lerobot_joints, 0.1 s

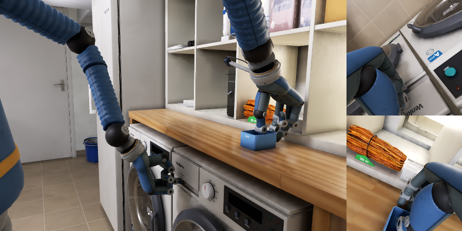R joints 100 -13 18 49 127 18 -119, 920 52 962, 0 17 -98, 100 -1 0, 28, tips 26 48 198, 42 102 200, 11 102 200, -19 65 107. L joints 74 35 42 93 -3 44 124, 711 311 754, 97 -10 -20, 20 -4 98, 0, tips 37 -71 129, 29 -93 203, 10 -70 120, -18 -64 107. Torso joints 431. Camera 231 -592 1162, 45 88 -15, 89 -45 0
{"right_j1.pos": 99.6, "right_j2.pos": -13.0, "right_j3.pos": 17.9, "right_j4.pos": 48.8, "right_j5.pos": 127.2, "right_j6.pos": 17.7, "right_j7.pos": -119.4, "right_grip.pos": 18, "right_thumb_x.pos": 26.2, "right_thumb_y.pos": 48.0, "right_thumb_z.pos": 198.0, "right_index_x.pos": 42.1, "right_index_y.pos": 101.8, "right_index_z.pos": 200.1, "right_middle_x.pos": 10.7, "right_middle_y.pos": 101.9, "right_middle_z.pos": 199.6, "right_ring_x.pos": -18.6, "right_ring_y.pos": 65.0, "right_ring_z.pos": 106.9, "left_j1.pos": 74.4, "left_j2.pos": 34.8, "left_j3.pos": 41.9, "left_j4.pos": 93.3, "left_j5.pos": -2.7, "left_j6.pos": 44.5, "left_j7.pos": 124.3, "left_grip.pos": 0, "left_thumb_x.pos": 37.5, "left_thumb_y.pos": -70.8, "left_thumb_z.pos": 128.6, "left_index_x.pos": 29.0, "left_index_y.pos": -93.5, "left_index_z.pos": 202.6, "left_middle_x.pos": 10.4, "left_middle_y.pos": -69.7, "left_middle_z.pos": 120.0, "left_ring_x.pos": -18.2, "left_ring_y.pos": -64.3, "left_ring_z.pos": 107.1, "t1.pos": 430.9}

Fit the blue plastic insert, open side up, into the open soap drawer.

{"right_j1.pos": 99.9, "right_j2.pos": -13.1, "right_j3.pos": 17.6, "right_j4.pos": 49.3, "right_j5.pos": 127.2, "right_j6.pos": 17.4, "right_j7.pos": -119.0, "right_grip.pos": 11, "right_thumb_x.pos": 26.2, "right_thumb_y.pos": 52.5, "right_thumb_z.pos": 198.0, "right_index_x.pos": 42.1, "right_index_y.pos": 94.9, "right_index_z.pos": 200.1, "right_middle_x.pos": 10.6, "right_middle_y.pos": 96.5, "right_middle_z.pos": 199.6, "right_ring_x.pos": -18.6, "right_ring_y.pos": 65.0, "right_ring_z.pos": 107.0, "left_j1.pos": 74.3, "left_j2.pos": 35.4, "left_j3.pos": 42.4, "left_j4.pos": 94.6, "left_j5.pos": -4.4, "left_j6.pos": 46.6, "left_j7.pos": 124.6, "left_grip.pos": 0, "left_thumb_x.pos": 37.7, "left_thumb_y.pos": -70.8, "left_thumb_z.pos": 128.9, "left_index_x.pos": 34.2, "left_index_y.pos": -62.6, "left_index_z.pos": 192.7, "left_middle_x.pos": 10.4, "left_middle_y.pos": -69.7, "left_middle_z.pos": 119.9, "left_ring_x.pos": -18.2, "left_ring_y.pos": -64.3, "left_ring_z.pos": 106.9, "t1.pos": 431.5}
